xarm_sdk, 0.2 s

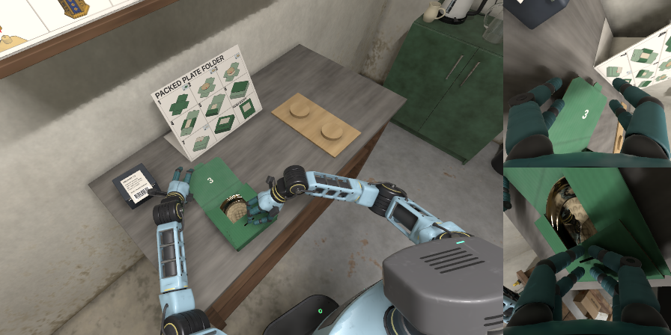R 484 48 869, 15 57 -81, -41 -71 -57, 4, tips 18 -11 131, 19 9 129, -19 12 132, -19 -11 131. L 719 195 890, 73 -40 -56, 37 -46 81, 69, tips 19 43 131, 19 -43 131, -19 -43 131, -19 43 131. Base. Camera 146 249 1745, 48 -28 -83, -51 -86 0
right.set_servo_cartesian([484.0, 47.8, 868.7, -144.7, 6.9, -24.9])
right.set_gripper_position(29)
right.move_thumb(18.2, -10.8, 131.1)
right.move_index(18.6, 9.2, 129.4)
right.move_middle(-18.6, 11.6, 131.5)
right.move_ring(-18.6, -11.5, 131.2)
left.set_servo_cartesian([719.1, 195.4, 889.6, 124.7, -10.9, 53.6])
left.set_gripper_position(528)
left.move_thumb(18.6, 43.0, 131.1)
left.move_index(18.6, -42.7, 131.1)
left.move_middle(-18.6, -43.4, 130.9)
left.move_ring(-18.6, 42.8, 131.0)
base.move(0.0, 0.0, 0.0)

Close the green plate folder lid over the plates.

right.set_servo_cartesian([482.7, 49.5, 856.0, -145.2, 8.1, -24.8])
right.set_gripper_position(343)
right.move_thumb(18.2, -10.7, 131.1)
right.move_index(18.6, 50.6, 133.9)
right.move_middle(-18.6, 15.8, 133.4)
right.move_ring(-18.6, -11.4, 131.2)
left.set_servo_cartesian([716.7, 191.1, 896.6, 122.5, -12.3, 54.3])
left.set_gripper_position(529)
left.move_thumb(18.6, 43.1, 131.1)
left.move_index(18.6, -42.6, 131.6)
left.move_middle(-18.6, -33.3, 130.9)
left.move_ring(-18.6, 42.7, 131.5)
base.move(0.0, 0.1, 0.0)
